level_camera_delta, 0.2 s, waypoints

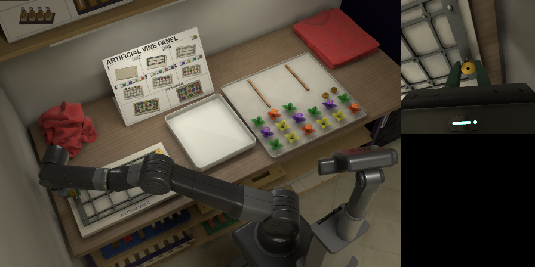R -545 1455 868, 0 100 0, -96 0 -28, 27. Base. Camera 1520, -4 79 61, 100 5 0

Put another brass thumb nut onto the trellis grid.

R502500501500500500492 B500500500
